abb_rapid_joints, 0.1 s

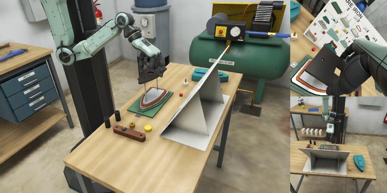R joints -80 -8 130 -18 -89 16, 199 391 984, 9 -5 -99, 54 84 0, 59, tips 20 3 149, 19 109 150, 8 54 76, -13 51 67. Torso joints 758. Base. Camera 1120 352 1433, -84 0 -54, 5 100 -7
MoveAbsJ [-80.3,-7.6,130.0,-18.0,-89.0,15.8], vmax, fine, tool0;
g_MoveTo 59.2;
Set_thumb [19.6,3.4,149.3];
Set_index [19.4,109.1,150.4];
Set_middle [8.0,54.2,75.8];
Set_ring [-13.3,51.3,67.4];
Set_torso [757.7];
Set_base [0.0,0.0,0.0];

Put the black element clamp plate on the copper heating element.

MoveAbsJ [-80.4,-8.0,129.5,-18.0,-88.0,16.1], vmax, fine, tool0;
g_MoveTo 44.0;
Set_thumb [19.9,46.4,144.3];
Set_index [23.2,65.1,145.4];
Set_middle [8.1,54.0,76.0];
Set_ring [-13.3,51.4,67.3];
